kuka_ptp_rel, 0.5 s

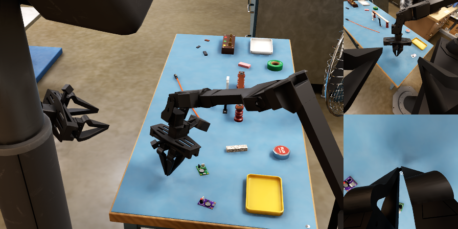R joints 40 38 78 14 66 83, 411 -118 826, -17 15 -97, 76 65 -3, 5. L joints 55 -1 114 59 9 115, 332 37 1050, 40 -79 -46, -90 -43 -4, 66. Camera -474 -111 1595, 83 -2 -56, -3 -100 -2

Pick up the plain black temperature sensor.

R: PTP_REL {A1 3.30, A2 -3.81, A3 8.43, A4 0.18, A5 -12.07, A6 28.92}
R: GRIP(2.4)
